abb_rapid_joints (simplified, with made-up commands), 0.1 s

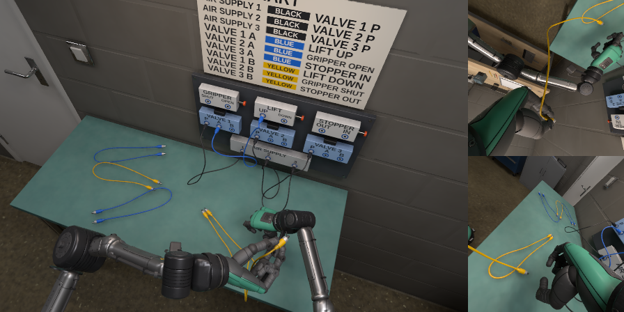R joints 100 36 -81 64 114 -73 -55, 631 -142 102, 1 -1 -100, 18 98 -1, 12, tips 18 27 106, 18 66 108, 6 44 74, -10 40 66, -22 39 60. L joints 117 5 -59 94 71 -72 -99, 474 -204 440, 85 -52 0, 31 51 81, 2, tips 15 -36 124, 24 -50 125, 6 -57 126, -11 -43 56, -22 -42 51. Torso joints 180. Base. Camera 206 -211 1104, 56 20 -80, 33 -94 -1
T_ROB_R: MoveAbsJ [99.7,36.4,-81.2,64.5,114.0,-73.1,-55.0], v10, fine, tool0;
T_ROB_R: g_MoveTo 12.5;
T_ROB_R: Set_thumb [17.7,27.5,106.2];
T_ROB_R: Set_index [17.7,66.2,107.5];
T_ROB_R: Set_middle [6.4,43.7,74.4];
T_ROB_R: Set_ring [-10.0,40.1,66.1];
T_ROB_R: Set_little [-21.6,39.0,59.8];
T_ROB_L: MoveAbsJ [116.9,5.0,-59.1,94.3,70.7,-71.6,-98.7], v10, fine, tool0;
T_ROB_L: g_MoveTo 2.3;
T_ROB_L: Set_thumb [14.7,-36.3,124.4];
T_ROB_L: Set_index [23.7,-50.3,125.4];
T_ROB_L: Set_middle [5.9,-56.7,126.5];
T_ROB_L: Set_ring [-10.5,-43.2,55.6];
T_ROB_L: Set_little [-22.1,-41.6,50.8];
Set_torso [179.9];
Set_base [0.0,0.0,0.0];

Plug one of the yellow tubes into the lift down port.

T_ROB_R: MoveAbsJ [98.8,34.7,-81.7,63.6,114.3,-72.6,-54.9], v150, fine, tool0;
T_ROB_R: g_MoveTo 12.2;
T_ROB_R: Set_thumb [17.6,27.5,106.2];
T_ROB_R: Set_index [17.7,66.2,107.3];
T_ROB_R: Set_middle [6.4,43.7,74.5];
T_ROB_R: Set_ring [-10.0,40.3,65.4];
T_ROB_R: Set_little [-21.5,39.2,59.3];
T_ROB_L: MoveAbsJ [117.6,5.4,-59.8,94.3,71.4,-70.9,-98.4], v30, fine, tool0;
T_ROB_L: g_MoveTo 0.0;
T_ROB_L: Set_thumb [16.0,-48.3,120.7];
T_ROB_L: Set_index [22.0,-44.9,123.3];
T_ROB_L: Set_middle [5.4,-48.5,122.5];
T_ROB_L: Set_ring [-10.8,-43.5,55.3];
T_ROB_L: Set_little [-21.7,-41.6,50.8];
